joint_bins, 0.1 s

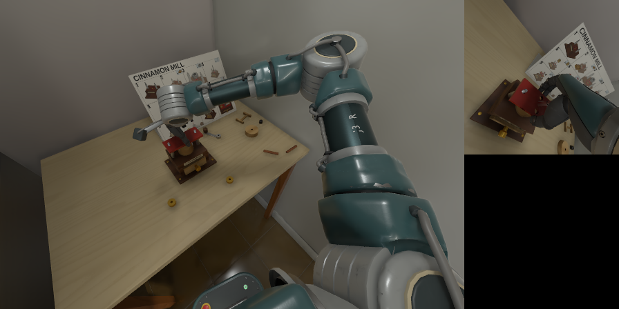R joints 105 32 -111 105 60 -65 64, 584 -41 133, 5 -20 -98, 96 28 -1, 53, tips 15 10 125, 24 79 126, 7 78 125, -10 43 56, -22 42 51. Torso joints 677. Base. Camera 125 -33 553, 58 -25 -77, -40 -92 0

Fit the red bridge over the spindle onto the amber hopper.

127 128 128 128 127 128 128 102 128 128 128 128 128 128 128 128 128 128 128 128 128 128 128 129 128 128 128
